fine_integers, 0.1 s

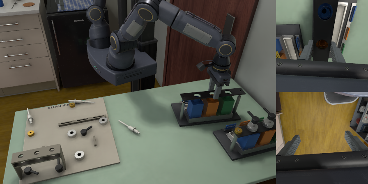R 250 -279 305, 0 0 -100, 0 100 0, 110. L -149 650 149, 0 0 -100, -32 -95 0, 41. Base. Camera 510 1196 775, -37 -69 -62, -88 47 1
25023,-27872,30525,0,-31414,4,11000,-14882,65002,14855,30996,-5116,-21,4073,0,0,0

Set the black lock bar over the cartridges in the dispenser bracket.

25025,-27871,30525,0,-31412,-11,11000,-14898,64980,14670,30994,-5188,-81,3120,5,2,-2
